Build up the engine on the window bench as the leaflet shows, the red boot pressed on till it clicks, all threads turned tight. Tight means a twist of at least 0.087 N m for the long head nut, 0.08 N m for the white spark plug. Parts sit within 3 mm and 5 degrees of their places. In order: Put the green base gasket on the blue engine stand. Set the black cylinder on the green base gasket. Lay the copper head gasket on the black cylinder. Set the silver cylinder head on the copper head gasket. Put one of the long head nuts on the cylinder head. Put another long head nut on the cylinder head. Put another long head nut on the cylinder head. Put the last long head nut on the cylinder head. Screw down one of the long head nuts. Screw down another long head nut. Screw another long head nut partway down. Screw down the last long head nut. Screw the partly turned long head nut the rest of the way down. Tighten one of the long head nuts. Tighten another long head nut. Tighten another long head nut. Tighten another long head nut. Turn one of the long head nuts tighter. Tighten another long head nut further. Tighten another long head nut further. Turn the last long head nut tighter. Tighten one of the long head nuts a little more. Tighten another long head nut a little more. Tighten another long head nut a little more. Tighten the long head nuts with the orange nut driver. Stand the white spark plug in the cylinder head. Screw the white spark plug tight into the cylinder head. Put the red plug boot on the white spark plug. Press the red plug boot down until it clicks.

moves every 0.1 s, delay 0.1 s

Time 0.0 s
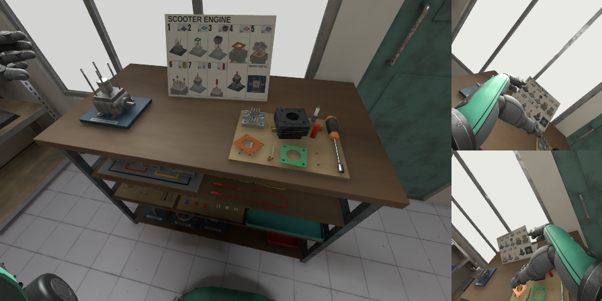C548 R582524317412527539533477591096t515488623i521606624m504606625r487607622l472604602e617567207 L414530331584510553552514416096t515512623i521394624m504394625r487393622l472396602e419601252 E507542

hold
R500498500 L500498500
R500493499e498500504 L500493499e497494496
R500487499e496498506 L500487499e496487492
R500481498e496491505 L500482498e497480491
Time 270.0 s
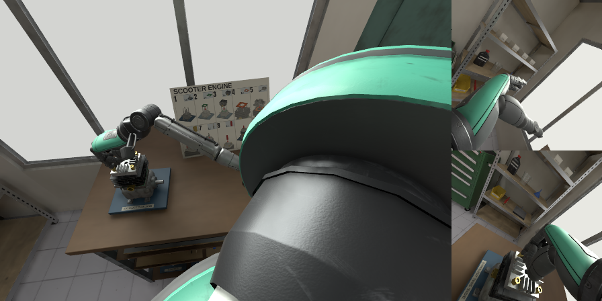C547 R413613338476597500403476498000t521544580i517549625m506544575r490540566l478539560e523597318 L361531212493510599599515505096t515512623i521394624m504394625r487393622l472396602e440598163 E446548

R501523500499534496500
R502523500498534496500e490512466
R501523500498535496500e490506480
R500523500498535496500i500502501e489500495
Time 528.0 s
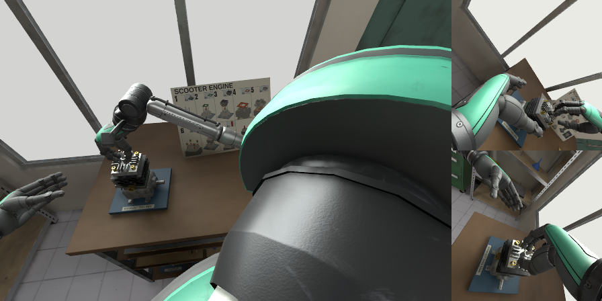C547 R423607340499600500401499512021t516530624i524564625m507567626r490541566l479539560e526587330 L387608318574512566565465433096t515512623i521394624m504394625r487393622l472396602e422591206 E446548

R504500525
R504501523m499493498
R496500519
R480500504i498494499m500499500
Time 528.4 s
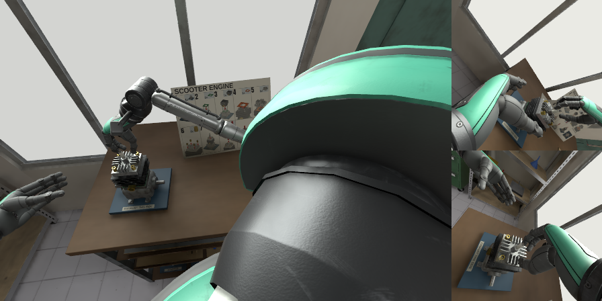C547 R424607349500600500401500512022t515529625i524567626m506564625r490541566l479539560e526585332 L387608318574512566565465433096t515512623i521394624m504394625r487393622l472396602e422591205 E446548

R475500491m500501501
R484500485i500499500
R494499483i500501500m500501500
R499499481
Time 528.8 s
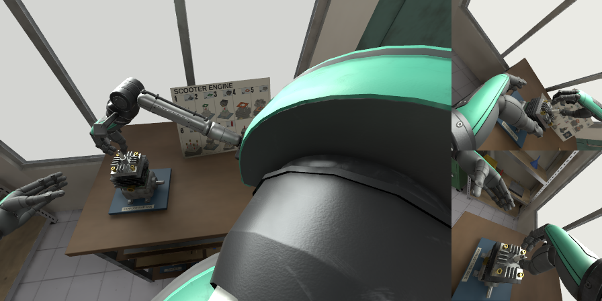C547 R416607346500600500401500513022t512527625i523564625m506565626r490541566l479539560e519585331 L387608318574512566565465433096t515512623i521394624m504394625r487393622l472396602e422591205 E446548

R507500481i500501500
R518500482t509507499
R521499493t503503499e520505498
R514499506t500501500
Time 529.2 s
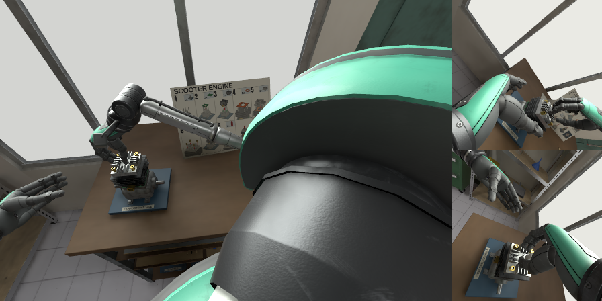C547 R421607339500600500401500512021t516529624i523565625m506565625r490541566l479539560e523587330 L387608318574512566565465433096t515512623i521394624m504394625r487393622l472396602e422591205 E446548

R507500516
R504501521m500498500
R504501524m499494499
R503500522m499493498
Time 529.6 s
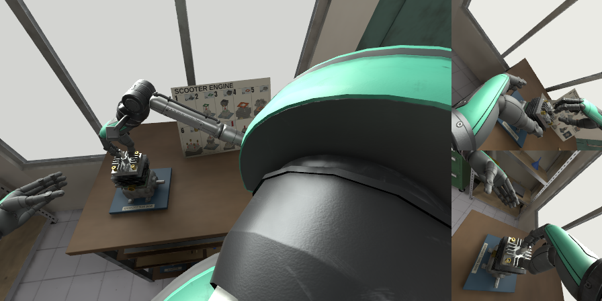C547 R423607345500600500401500512023t515529625i524566626m507568626r490541566l479539560e526586331 L387608318574512566565465433096t515512623i521394624m504394625r487393622l472396602e422591205 E446548

R495500518i499496499
R480500503i499494499m500500499
R476499491i500498500m500501501
R484499485m500501501
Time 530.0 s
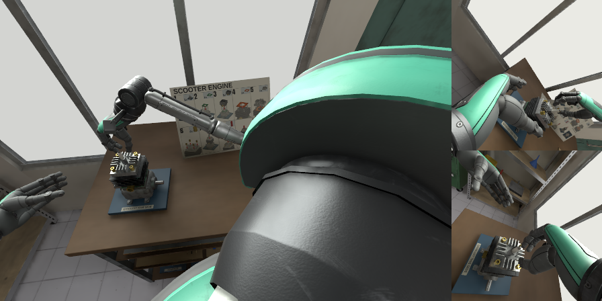C547 R418607348500600500401500512020t515529625i524564625m506564625r490541566l479539560e521585331 L386607318574512566565465433096t515512623i521394624m504394625r487393622l472396602e421591205 E446548

R494500483i500501500
R499500482
R507500481t507503500
R517499482t510506499
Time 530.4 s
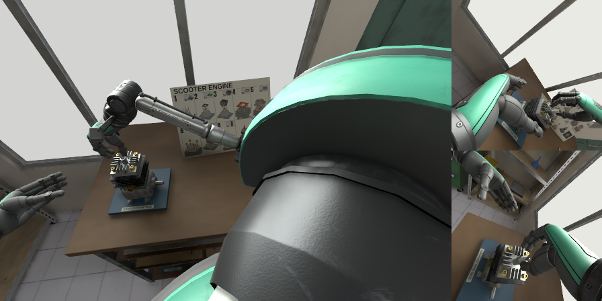C547 R416607342500600500401500512025t511524625i524565625m506564626r490541566l479539560e518586329 L386608318574512566565465433096t515512623i521394624m504394625r487393622l472396602e421591205 E446548

R521499492t503503499
R514500506t500500499
R507500516t498499500
R504500521m500499499
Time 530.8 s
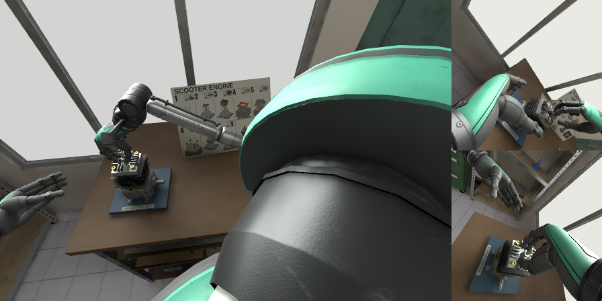C547 R423607341499600500401499512021t516529624i524565625m507567626r490541566l479539560e526587330 L387607318574512566565465433096t515512623i521394624m504394625r487393622l472396602e422591206 E446548

R504501525
R504501523m499493497
R496500517i499496499m500498499
R480500503i499494499
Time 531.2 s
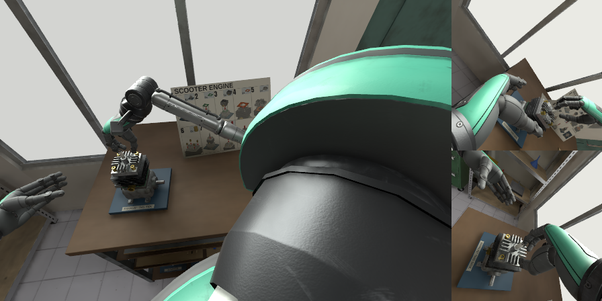C547 R424607349500600500401500512022t515529624i524567626m506564625r490541566l479539560e526585331 L387608318574512566565465433096t515512623i521394624m504394625r487393622l472396602e422591205 E446548

R475499491i500499500m500501501
R484499485
R494500483
R499500482
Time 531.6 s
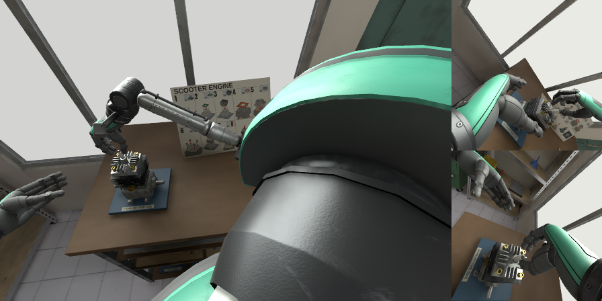C547 R416607346500600500401500513023t511527624i524564625m506565625r490541566l479539560e519585331 L387608318574512566565465433096t515512623i521394624m504394625r487393622l472396602e422591205 E446548

R503500485t508503500
R509499495t510506500
R511499504
R507500507t500501500
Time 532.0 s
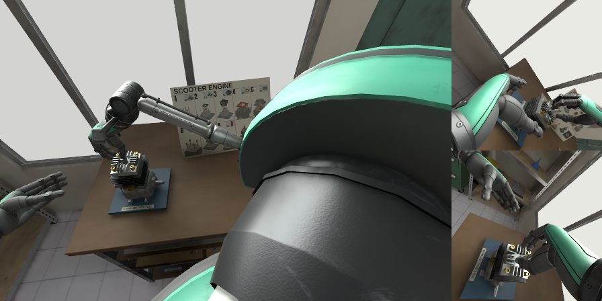C547 R418607343500600500401500513021t516529624i524565625m506565625r490541566l479539560e520586330 L387608318574512566565465433096t515512623i521394624m504394625r487393622l472396602e421591205 E446548

R503500506
Rt498499500
hold
hold
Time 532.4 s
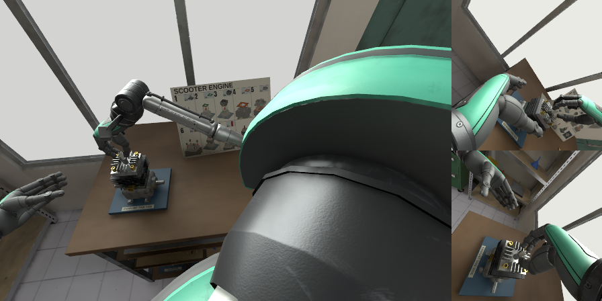C547 R420607344500600500401500513020t515529624i524565625m506565625r490541566l479539560e522586330 L387608318574512566565465433096t515512623i521394624m504394625r487393622l472396602e422591205 E446548

hold
hold
R500502501500494500500t500498500i500502500m500502500
R500505501500488500500
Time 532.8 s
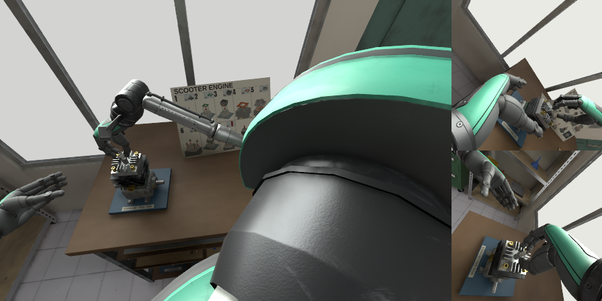C547 R420607344500600500401500511021t515529624i524565625m506565625r490541566l479539560e522586330 L387608318574512566565465433096t515512623i521394624m504394625r487393622l472396602e422591205 E446548

R500507501500486500500
R500508500500485500500
R501507500501486500500
R501505500501489500500
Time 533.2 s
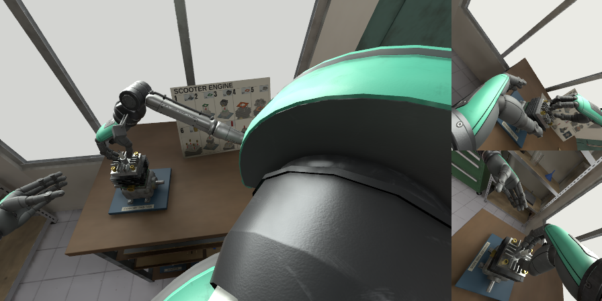C547 R420611344500600500401500490025t515527624i524566625m506567625r490541566l479539560e522585331 L387608318574512566565465433096t515512623i521394624m504394625r487393622l472396602e422591205 E446548

R500502500500494500500
hold
hold
hold
R501500499t500505500i500495500m500495500
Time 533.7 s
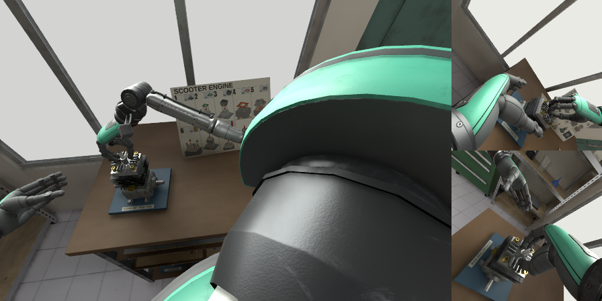C547 R420611345500600500402500482025t515527624i524566625m506567625r490541566l479539560e521584332 L387608318574512566565465433096t515512623i521394624m504394625r487393622l472396602e422591205 E446548

hold
Rt500505500i500495500m500495500
Rt500504500i500495500m500494500
Rt500504500i500495500m500495500
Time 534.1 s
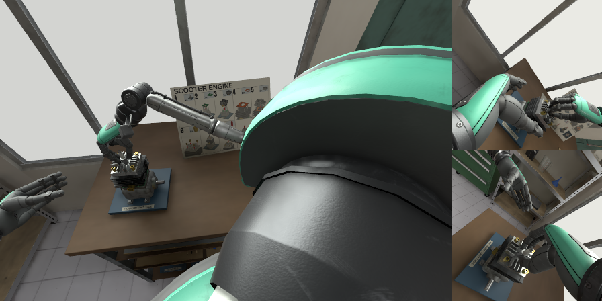C547 R420612344500600500402500482015t515532624i524561625m506562626r490541566l479539560e522584332 L387608318574512566565465433096t515512623i521394624m504394625r487393622l472396602e422591205 E446548

Rt500504500i500495500m500499500
Rt500501500i500499500m500498499
Rt501509497i499496498m500494497r500500499l500500499
Rt502516494i498493497m500490496r500500497l500500497
Rt502516494i498492497l501500497
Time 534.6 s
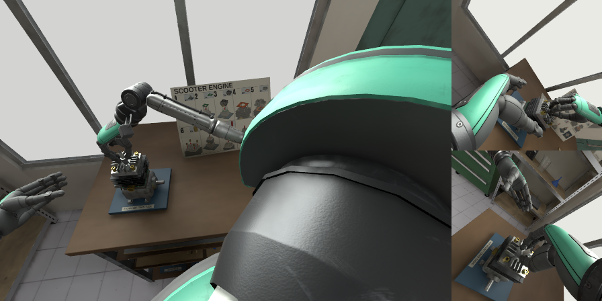C547 R420611344500600500402500482010t515535624i524558625m506560626r490541565l479539559e522584332 L387608318574512566565465433096t515512623i521394624m504394625r487393622l472396602e422591205 E446548

Rt501516494i498492497m499489495r500500497
Rr500500497l501501497
R500499500500501500500t501515495
R500499500499505500500m500490496r500500497
R500499500499509500500r500500497l500500498
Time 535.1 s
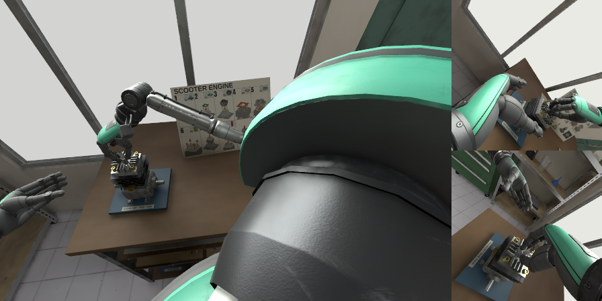C547 R420612344500600500402500483008t515535624i524558625m506559626r490541561l479540555e522584332 L387608318574512566565465433096t515512623i521394624m504394625r487393622l472396602e422591205 E446548

R500499500500512500500
R500499500500512500500r500501497l500500498
R500499500500512500500
R500499500500512500500
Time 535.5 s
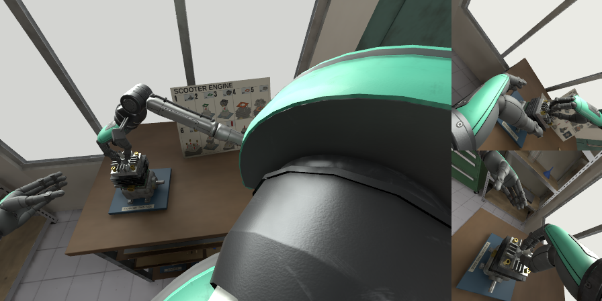C547 R420612344500600500400500498008t514535624i524557625m507560626r490541558l479540553e523586331 L387608318574512566565465433096t515512623i521394624m504394625r487393622l472396602e422591205 E446548

R500499500500512500500r499501499l500501499
R500499501500512500500
R501499501500512500500t505518493i499492497m499488494r499501499
R501499501500512500500t505521492i498491497m499487494r500501499l500501499
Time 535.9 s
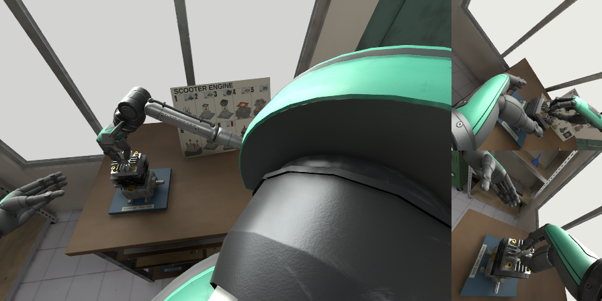C547 R420612344500600500401500516008t513535624i524557625m507560626r490542556l478541552e523587329 L387608318574512566565465433096t515512623i521394624m504394625r487393622l472396602e422591205 E446548

R500499501500512500500t506522491i498490496m499486493
R500499501500512500500r500501500
R500499501500512500500
R500499501500512500500
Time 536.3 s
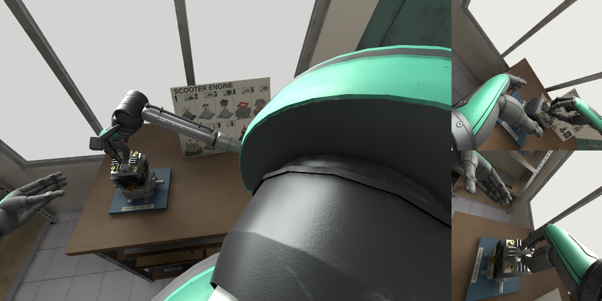C547 R420611344500600500406500534006t513536623i525556625m506559626r490543556l478542551e523589327 L387608318574512566565465433096t515512623i521394624m504394625r487393622l472396602e422591205 E446548

R500499501500512500500
R500500501500512500500t508522491
R500500501500512500500
R501500501500512499500
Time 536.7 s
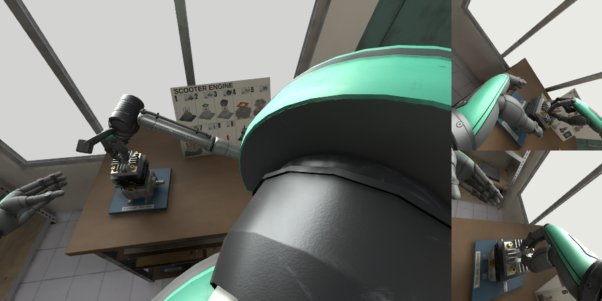C547 R420611344500600500413500550006t512536623i525556625m506559626r490543556l478542551e521591325 L387608318574512566565465433096t515512623i521394624m504394625r487393622l472396602e422591205 E446548

R501500501499513499500
R500500501499513500500t510521491i497490496
R501500501500512500500
R501500501500512500500
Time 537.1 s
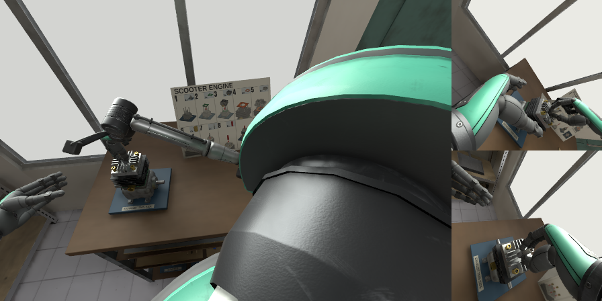C547 R420611344500600499424500565006t512536623i525556625m506559626r490543556l478542551e519592323 L387608318574512566565465433096t515512623i521394624m504394625r487393622l472396602e422591205 E446548

R501500502500512499500
R501500502500512499500
R501500502500513499500t512521491m499485493
R501501502500513500500
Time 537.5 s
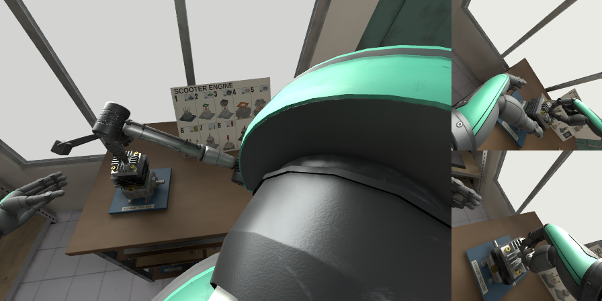C547 R420611344500600500436500577005t511537623i525555624m506559626r490543556l478542551e516593321 L387608318574512566565465433096t515512623i521394624m504394625r487393622l472396602e422591205 E446548

R502501502500513500500t514521491i496490496
R501503500499512499500
R500505500499512498500
R501505500499512498500
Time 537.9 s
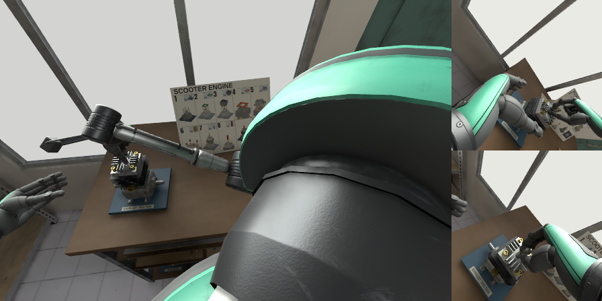C547 R419610345499600500451499587002t515538623i524553624m506557625r490543556l478542551e511594318 L386607318574512566565465433096t515512623i521394624m504394625r487393622l472396602e421591205 E446548

R501505500499513499500
R501505500499513499500
R501505499499512498500
R501505500499512498500
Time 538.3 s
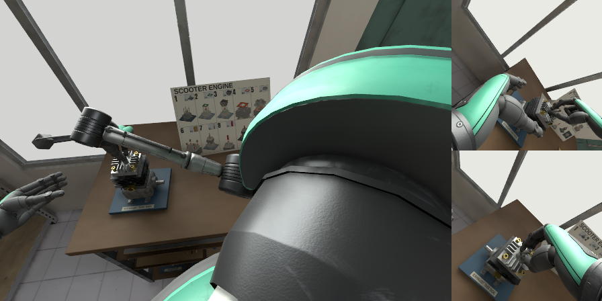C547 R419610345499600500468499595003t514538623i524553624m506557625r490543556l478542551e507594316 L387608318574512566565465433096t515512623i521394624m504394625r487393622l472396602e422591205 E446548

R502505500499512499500t506521492i498493497
R503505499499512499500t495518493m500489495
R503505499499512499500
R503506499499512498500
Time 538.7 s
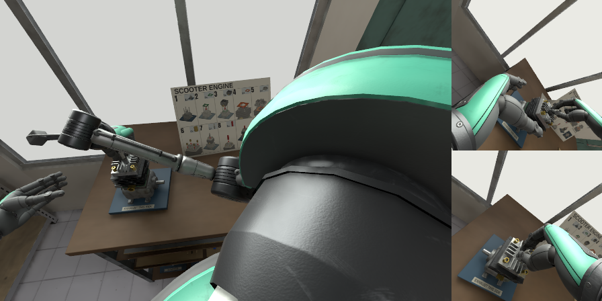C547 R419610345499600501485499599000t523541622i523552623m506558625r490543556l478542551e503593314 L387608318574512566565465433096t515512623i521394624m504394625r487393622l472396602e422591205 E446548

R503506499499512498500
R503506499498512499500
R504506499498507499500
R504506499
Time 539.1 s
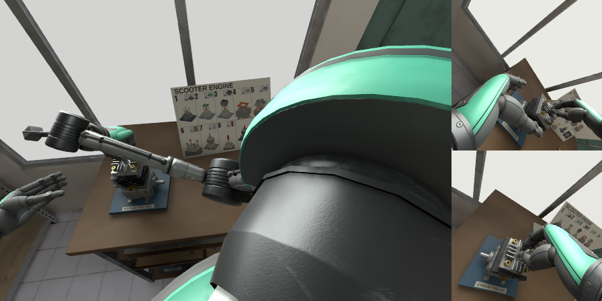C547 R419610345499600501503499600000t521540623i523552623m507559625r490543556l478542551e499592311 L387608318574512566565465433096t515512623i521394624m504394625r487393622l472396602e422591205 E446548

hold
hold
R501500500500500500500
hold
R502500500
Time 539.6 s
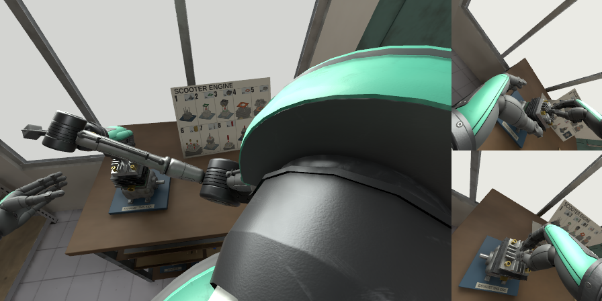C547 R419610345499600501505499600000t521540623i523551623m507558625r490543556l478542551e498592311 L387608318574512566565465433096t515512623i521394624m504394625r487393622l472396602e422591205 E446548

R502500500
R501500500500500500500
hold
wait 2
R501500500500500500500
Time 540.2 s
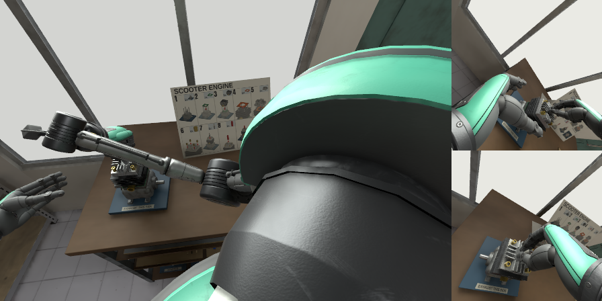C547 R419610345498600502505498600000t520540623i523551623m507558625r490543556l478542551e498592311 L387608318574512566565465433096t515512623i521394624m504394625r487393622l472396602e422591205 E446548

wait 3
Rt499515493i499496498m499490495
Rt499505498i500499500m500496499
Rt500499500i500501500m500501500
Rt500498500i500502500
R500500500t499498500i500503500m500503500
Rt499498500m500503500
Rt498495500i500506500m500506500r500500501l500500501
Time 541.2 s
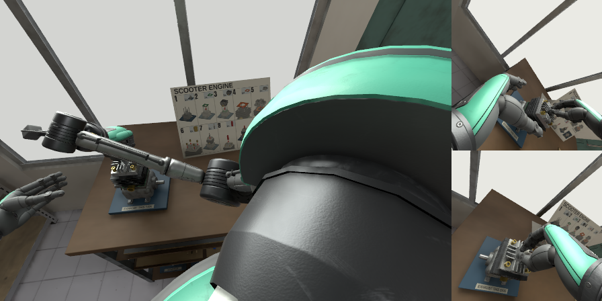C547 R419610345499600502505498600003t521538623i523553623m507559625r490543556l478542551e498592311 L387608318574512566565465433096t515512623i521394624m504394625r487393622l472396602e422591205 E446548

Rt496489501i501510501m500507500r500497503l500498504
Rt495490501i501510502r500498506l500499503
Rt496494501i500507502m500503500r500499504l501498505
Ri500504501r500500503l500500503
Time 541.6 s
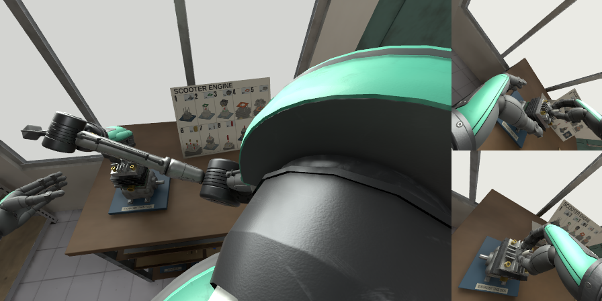C547 R419610345499600502505498600020t518529624i524563624m507566625r490541559l478540554e498592311 L387608318574512566565465433096t515512623i521394624m504394625r487393622l472396602e422591205 E446548

Rr500500502l500500503
Rr500500502l500500502
Rr500500502
Rr500500502l501500501
Rt499500500r500500502l501500501
Rr500500502
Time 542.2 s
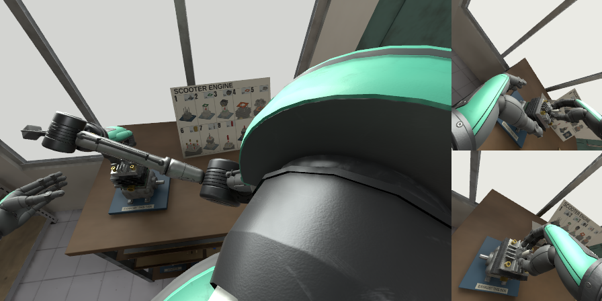C547 R419610345499600502505498600025t516527624i524566625m507567625r490541564l478540558e498592311 L387608318574512566565465433096t515512623i521394624m504394625r487393622l472396602e422591205 E446548

R501500500
R503505500497496498500l500499501
R506510499496490497500
R505508499498482498500
R503505499499474499500
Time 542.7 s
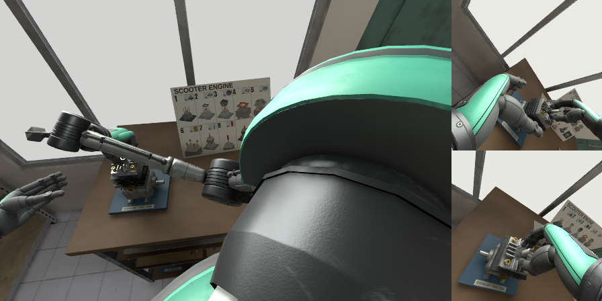C547 R420611344500600499498501600025t515527624i524567625m507567625r490541566l478539559e500593311 L387608318574512566565465433096t515512623i521394624m504394625r487393622l472396602e422591205 E446548

R502505499499468500500
R501505499499463500500
R500504499499461500500
R499504499499462500500e528495518
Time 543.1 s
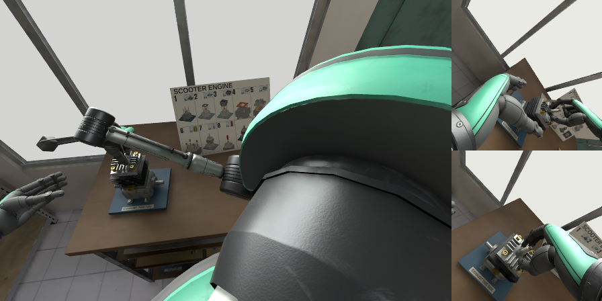C547 R420612344501600499455502589024t515527624i524567625m507566625r490541566l478539560e510594316 L386607318574512566565465433096t515512623i521394624m504394625r487393622l472396602e421591205 E446548

R500503500500465501500
R501503501500469501500t498498501
R501503499499476501500
R500503498499484500500
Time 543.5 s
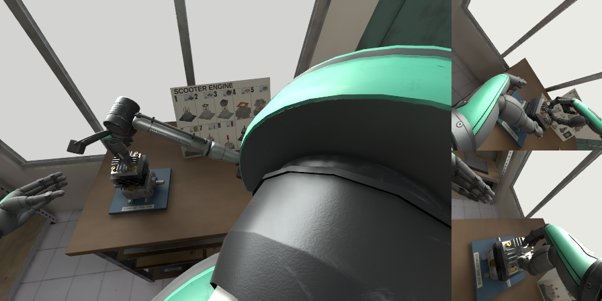C547 R421612345502600499417502556025t516528624i523569626m507566625r490541566l478539560e520592323 L387608318574512566565465433096t515512623i521394624m504394625r487393622l472396602e421591205 E446548

R499503497500491500500i501496499
Rt496497500
Ri502495499
Ri501498500
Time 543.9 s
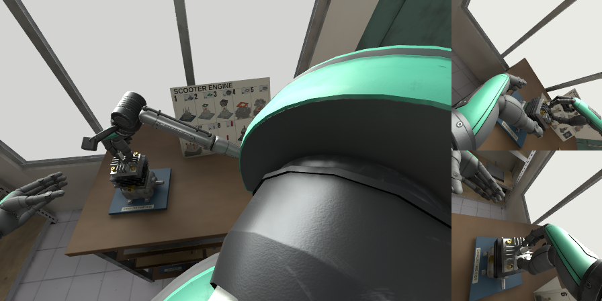C547 R421612345502600499410502543024t515528625i523568625m507567625r490541566l478539560e521590325 L387608318574512566565465433096t515512623i521394624m504394625r487393622l472396602e421591205 E446548

Ri500501500
R500503499500499501500
R498503498501499502500
R498503498501499501500t501497500
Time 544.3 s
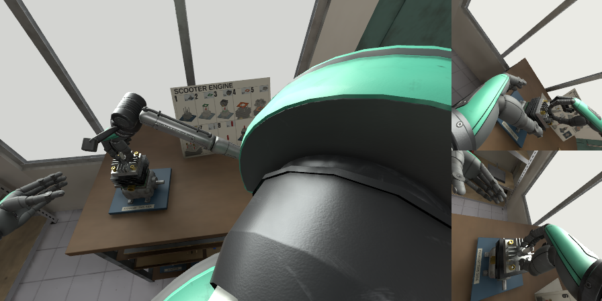C547 R420612344501600499409501542024t513527624i524566625m507567625r490541566l478539560e522591325 L387608318574512566565465433096t515512623i521394624m504394625r487393622l472396602e421591205 E446548

R500500500500500500500t502498500
R500500500t503498501
Rt503499501
Rt501501500
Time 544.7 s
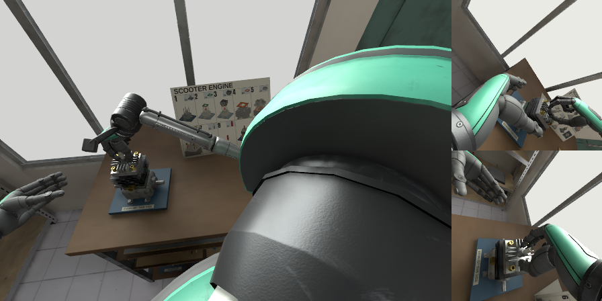C547 R420612344500600499409500542027t514525624i524567625m507567625r490541566l478539560e522591325 L387608318574512566565465433096t515512623i521394624m504394625r487393622l472396602e422591205 E446548

Rt501502500
hold
Rt500503500i500499500m500498500
R499500499t500506500i500496500m500495500
R498500500501500500500
Rt500505500i500496500m500495500
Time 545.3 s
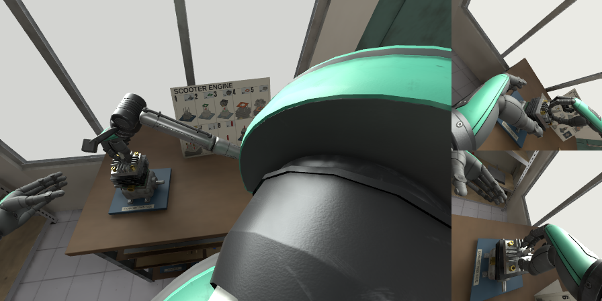C547 R420612344500600499409500542023t515528625i524566625m507565625r490541566l478539560e522591325 L387608318574512566565465433096t515512623i521394624m504394625r487393622l472396602e421591205 E446548

Rt500505500i500496500m500495500
R500501500t500505500i500496500m500495500
Rt500505500i500496501m500500499
Rt500501499i500496500m500501499
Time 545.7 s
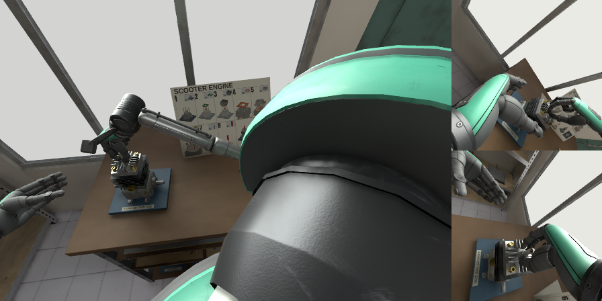C547 R420612344500600500409500542013t515533625i524561625m507561626r490541566l478539560e521591325 L387608318574512566565465433096t515512623i521394624m504394625r487393622l472396602e422591205 E446548

R500502500t500500499i500495500
R500502500i500493499
hold
Ri499496500
